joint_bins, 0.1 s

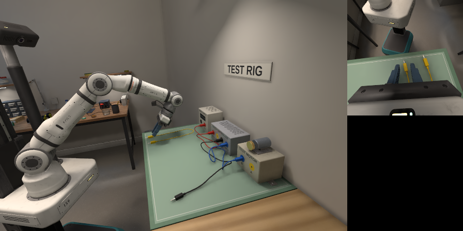R joints -34 44 72 8 100 -168, 476 314 64, -57 -22 -79, -35 94 -1, 28. Torso joints 362. Camera 760 -465 442, -19 92 -33, 98 17 -9

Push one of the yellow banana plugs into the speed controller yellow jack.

128 129 131 128 124 128 71 128
